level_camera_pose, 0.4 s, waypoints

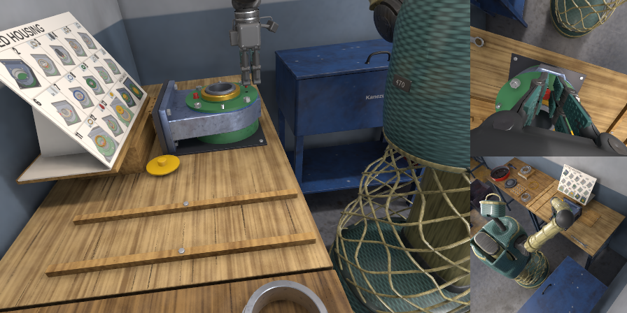R 21 264 797, 0 100 1, 7 1 -100, 12. Base. Camera 1266, -5 55 83, 100 9 0
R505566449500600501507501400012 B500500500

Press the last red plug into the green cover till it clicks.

R505571449500600501507501400000
